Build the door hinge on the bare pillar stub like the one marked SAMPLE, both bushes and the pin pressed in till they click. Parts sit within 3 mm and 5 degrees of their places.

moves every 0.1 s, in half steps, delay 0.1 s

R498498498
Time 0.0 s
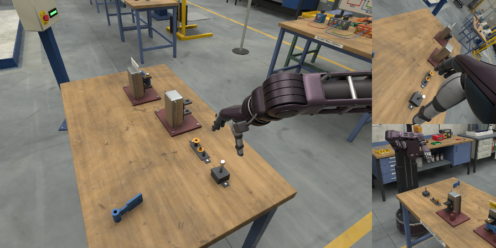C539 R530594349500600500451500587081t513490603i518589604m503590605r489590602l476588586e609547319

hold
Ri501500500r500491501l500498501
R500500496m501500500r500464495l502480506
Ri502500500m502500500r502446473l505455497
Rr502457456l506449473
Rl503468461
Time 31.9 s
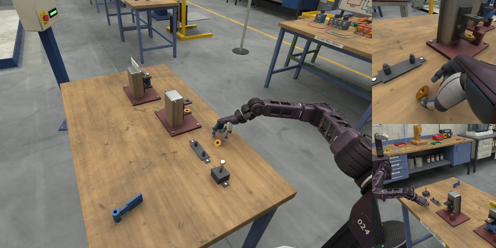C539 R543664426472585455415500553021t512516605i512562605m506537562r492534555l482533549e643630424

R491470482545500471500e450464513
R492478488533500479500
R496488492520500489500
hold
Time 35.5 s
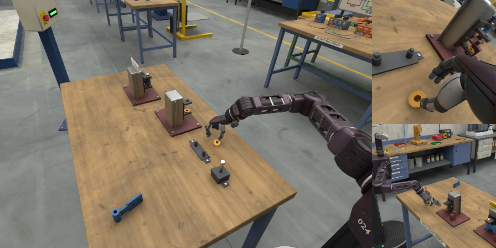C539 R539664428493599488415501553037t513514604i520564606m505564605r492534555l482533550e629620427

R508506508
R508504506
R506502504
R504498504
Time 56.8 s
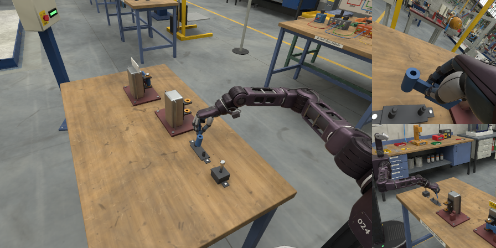C539 R521646415475594477403476505001t513533604i520547606m506547605r491535547l482535543e621617428

hold
hold
hold
hold
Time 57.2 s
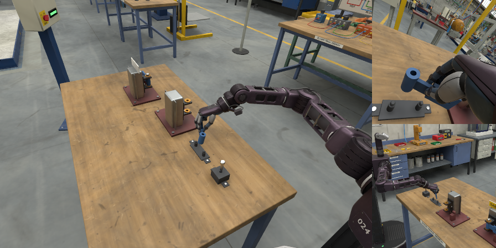C539 R523645416475594476403475503001t513533604i520547606m506547606r491535547l482535543e622617428

R500498498
R498500498
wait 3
B499499501
B496495503
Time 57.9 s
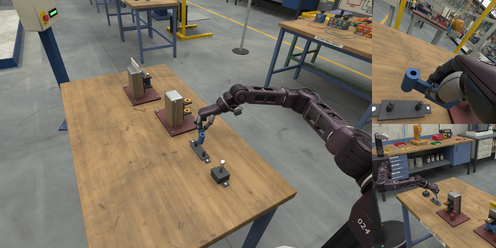C539 R522646417476594477403475503001t513533604i520547606m506547606r491535547l482535543e622617428

B491490507
B485484511
B480478515
B476473518
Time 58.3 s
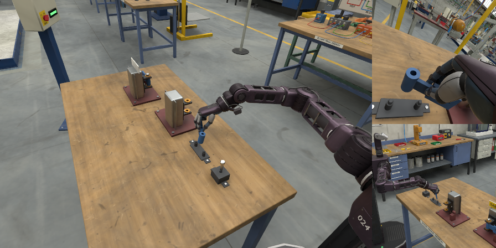C539 R522646418476594476403476501001t513533604i520547606m506547606r491535547l482535543e622617431

B472469521
B468464525
B465459528
Rt505539473i495477487m498478485r500501500 B461455531
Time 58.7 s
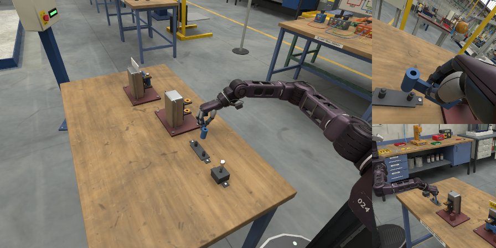C539 R525646425477594475403476495001t513533604i520547606m506547606r491535547l482535543e624617444

B458452532
B456449534
B454447536
B453445537
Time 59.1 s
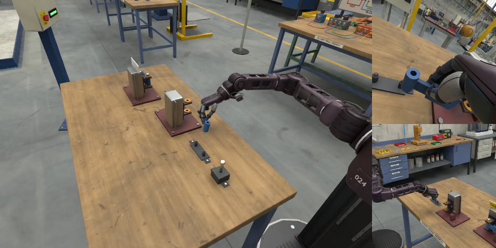C539 R528646437480594473404475486001t512533604i519547606m505547605r491536547l482535543e624617465

B452444538
B451443538
B451443538
B452443538
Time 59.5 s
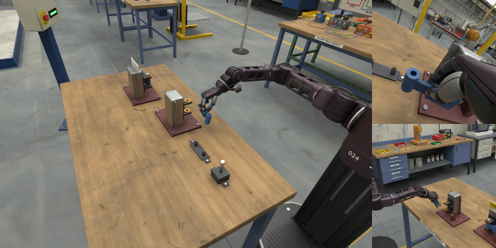C539 R529646450483594471406475476001t512533604i519547606m505547605r491536547l482535543e622617488

B453445537
B454448536
B456450534
B459452532
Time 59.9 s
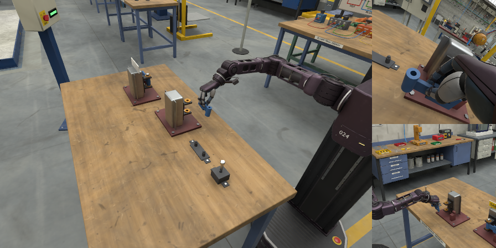C539 R529646463486594469409475466001t512533604i519547606m505547605r491536547l482535543e617617511

B462456530
B465460528
Rt505538474 B468464525
R502496498 B473469521
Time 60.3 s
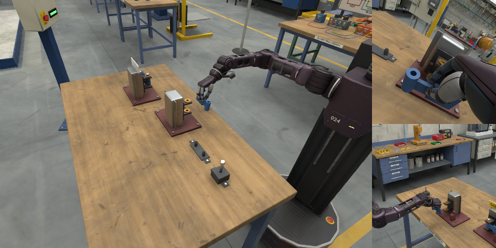C539 R528646473489594468413475458001t512533604i519547606m505547605r491536547l482535543e611617529

B476473518
B481479514
B486485510
B491490507
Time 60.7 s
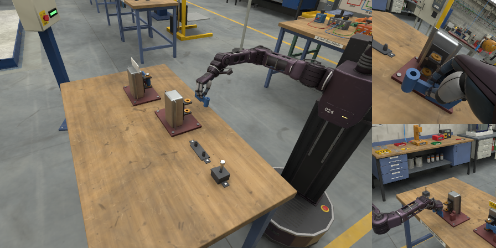C539 R527646480491594467415475453001t512533604i519547605m505547605r491536547l482535543e607617540

hold
hold
hold
hold
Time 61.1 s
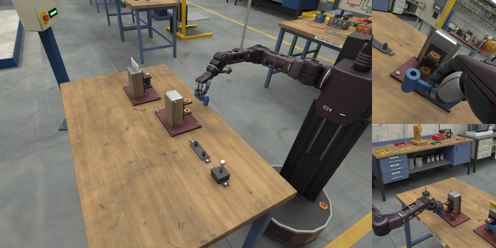C539 R527646481491594467416475452001t512533604i519546605m505547605r491536547l482535543e606617542

hold
R484500496
R468502489498500502500
R456504485498500504500
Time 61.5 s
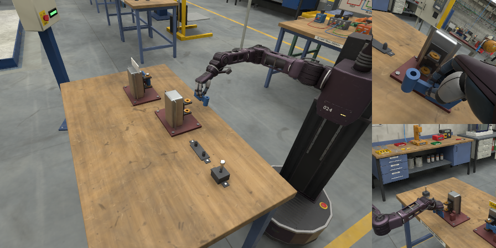C539 R526646481491594467416475452001t512533604i519546605m505547605r491536547l482535543e605617542

R452504485498502504500
R458504487498502502500
R470502491498500502500
R486498496
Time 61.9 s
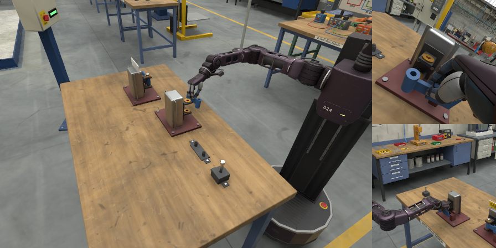C539 R516647478490593465416473453001t512533604i519546605m505547605r491536547l482535543e598615536

hold
hold
hold
hold
R488502492498504500500
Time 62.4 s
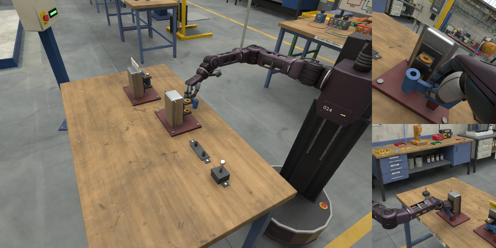C539 R514648478489593465416472453001t512533604i519546605m505547605r491536547l482535543e597614535

R474504483498506500500
R473504481502506496500
R480500487504506492500
R486496492504504488500
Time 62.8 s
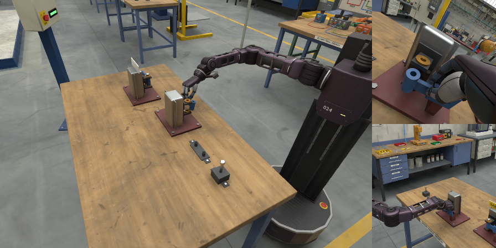C539 R509649475489593465415473455001t512533604i519546605m505547605r491536547l482535543e593613532

R488496492506504486500
R486498490506504486500
R486498490506506488500
R486498490504504490500
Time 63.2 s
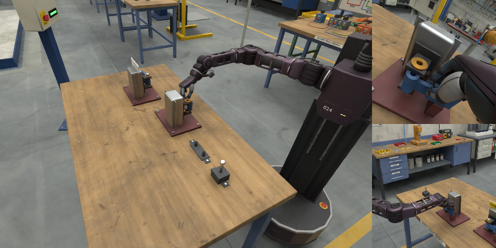C539 R506649474497595469411483457001t512533604i519546605m505547605r491536547l482535543e589611526

R488498492502502494500
R494498494500502496500
R500500498
R502500498
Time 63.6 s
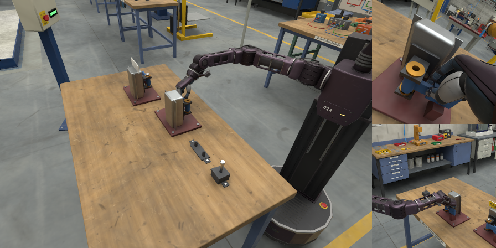C539 R504649473502596471409489459001t512533604i519546605m505547605r491536547l482535543e585610522

hold
Rt504530484i497482491m499482490
Rt501511496i499494497m500494497
Rt500499500i500501500m500501500
Rt500497500i501503500m500503500
Rt500496500i500505500m500505500
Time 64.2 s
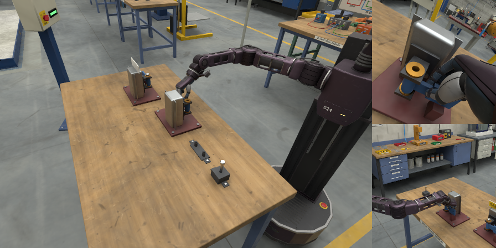C539 R504649473502596470409489459004t512531604i519547605m505548606r491536547l482535543e585610522

Rt501487499i500514499m500513499r500500503l500500502
Rt501488500i500511500m500510500r500499503l500499503
Rt501492500i501507500m500506500r500498506l501498505
Rt500498500i501501500m500501500r500499504l500499503
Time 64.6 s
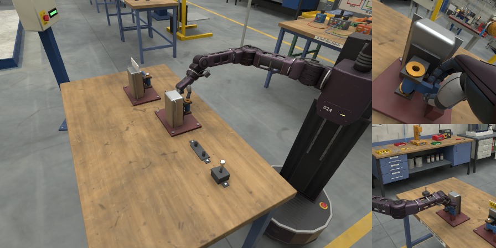C539 R504649473502596471409489459025t512521604i519559605m505559605r491535549l482535545e585610522

Rr500500503l500500502
R502494500r500500502l500500501
R502476502l501499502
R506454504r500500502
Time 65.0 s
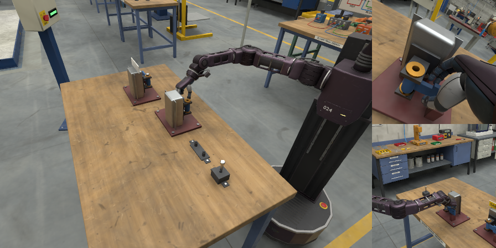C539 R504648473502596470409489459028t512519604i520560605m505560605r492534554l482533548e585610522

R528438509l500500501
R550436507502498500500r500500501l500500501
R557456472504492500500
R550478423504484500500
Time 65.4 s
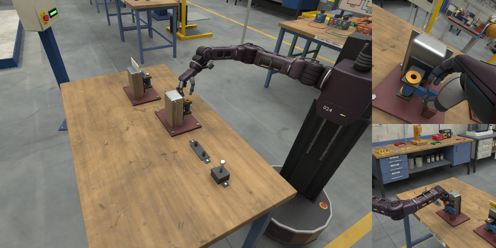C539 R509638474502596471409489459028t512519604i520560605m505560605r492534555l482533550e588609526

R543498387506478500500
R538508373508478500500e469482453
R536512369508478500500e466478443
R538510369506478500500e464474433
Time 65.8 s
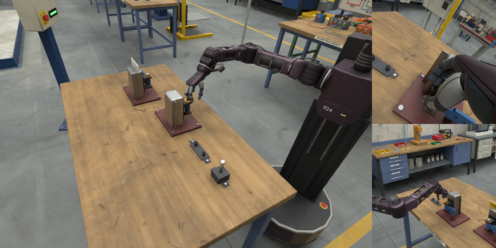C539 R518636454505597476416491447028t512519604i520560605m505560605r492534556l482532550e585607521

R540512369506476500500
R538508369506478500500
R538510369506478500500
R538510369506478500500
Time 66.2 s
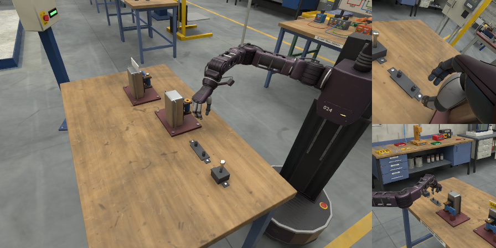C539 R525638427509598482425494434028t512519604i520560605m505560605r492534556l482532550e577602505

R538510369506478500500e481486393
R538510371506478502500e489488392
R536508377506478502500e497492390
R533508389504480502500
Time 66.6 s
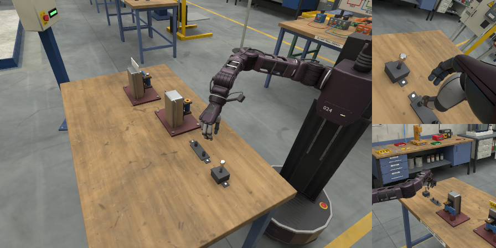C539 R532641400511599488437498422028t512519604i520560605m505560605r492534556l482532550e573600483

R527506415504486500500
R518504446502492500500
R511502474500496502500
hold
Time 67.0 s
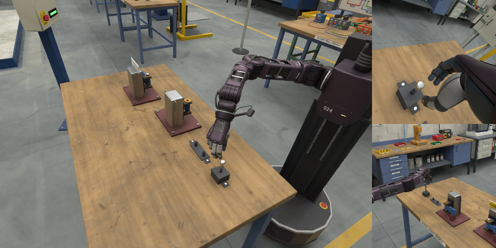C539 R538643382512599493446501416028t512519604i520560605m505560605r492534556l482532550e574600465

hold
R502498500500500500500
R502498500
hold
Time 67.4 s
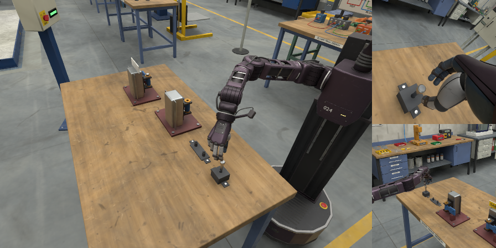C539 R538643381512599493447500415028t512519604i520560605m505560605r492534556l482532550e574600464

hold
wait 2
R504496502
hold
hold
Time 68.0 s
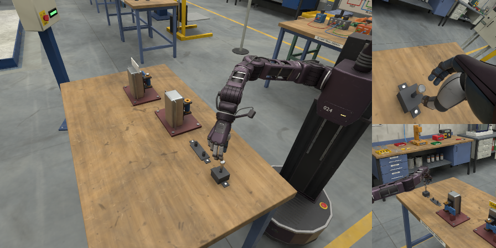C539 R538642381512599493447500415028t512519604i520560605m505560605r492534556l482532550e574600464

hold
R506514492
R508528486
R508530488
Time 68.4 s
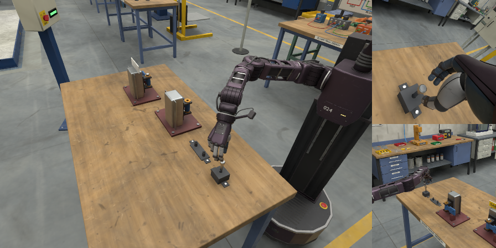C539 R538644380512599493447500415028t512519604i520560605m505560605r492534556l482532550e574601464

R506522494
R506516498
R506514498
R504510500
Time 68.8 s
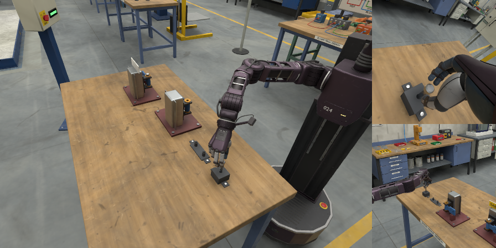C539 R539649379512599493447500415028t512519604i520560605m505560605r492534556l482532550e574603463

hold
R502498500
hold
Rt500505501i500495501m500494500
Rt500511501i500489501m500489500
Rt500507500i500493500m500494500
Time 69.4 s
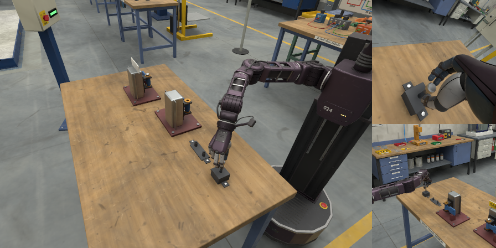C539 R539650379512599493447500415027t512520604i520559605m505559605r492534556l482532550e574604463

Rt501507499i499496499m500496499r500500499l500500499
Rt501511497i499495498m500494498r500500497l501500498
Rt501513496i499494498m500492497
R504494500i499493498l501500498
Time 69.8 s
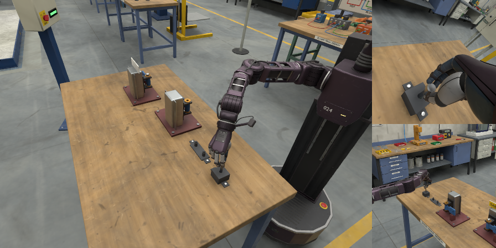C539 R539650379512599493447500415012t513527605i520552605m505552605r492534554l482532549e574604463

R504478500t501513496i499493498m499492497r500500498l501500498
R502458500r500500498
R502446500t501514496r500500498l500500498
R502442506t501515495m500492497r500500498l500500498e504468500
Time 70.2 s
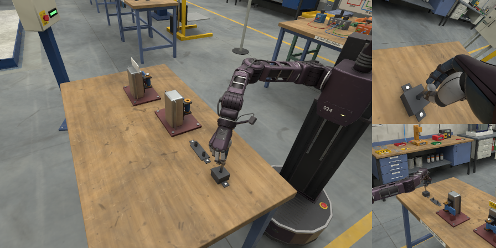C539 R539646379512599493447500415011t513527605i520551605m505551605r492534552l483532547e574602463

R495448528500504500500r500500498
R486458556500508500500r500500498l500501498
R477466587500514500500
R471468605500516500500
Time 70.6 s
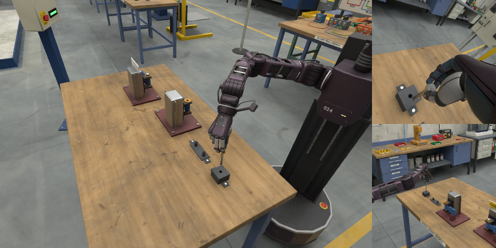C539 R538636384512599492444500417011t513528605i520551605m505551606r492534550l482533545e574597468

R469470615500518500500t500514495m500491496r500501499l500501499
R467470617502518500500
R467468615502518500500e512492582
R469468615500516500500
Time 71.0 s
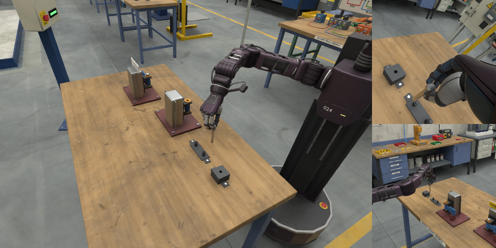C539 R531630408510599491434500425011t513527604i520551605m506551606r492534548l482534543e574596487

R469468615500516500500r500501499l500501499
R469470615502518500500
R467470615502518500500
R467468613500518500500
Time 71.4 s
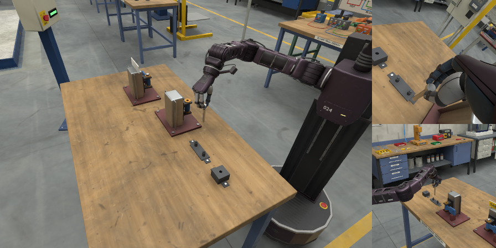C539 R523624432509599489425500434011t513527604i520551605m506551606r492535547l482535542e578596503

R469470607500516500500
R473474593502514500500
R480480571502512500500
R489486544
